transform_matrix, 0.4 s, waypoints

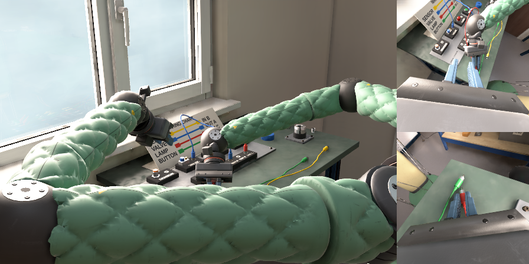R 645 151 16, -59 49 -64, 63 77 0, 12. L 694 282 234, 36 -68 -64, -89 -47 0, 24. Camera -236 844 666, 76 -55 -35, -59 -80 -2
right matrix: -0.496 0.633 -0.594 0.645 0.406 0.774 0.486 0.151 0.767 0.000 -0.641 0.016; gripper: 0.012
left matrix: 0.299 -0.885 0.357 0.694 -0.567 -0.465 -0.680 0.282 0.768 0.001 -0.641 0.234; gripper: 0.024

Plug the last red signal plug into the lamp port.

right matrix: -0.826 0.425 -0.371 0.710 0.308 0.891 0.333 0.095 0.472 0.161 -0.867 0.114; gripper: 0.000
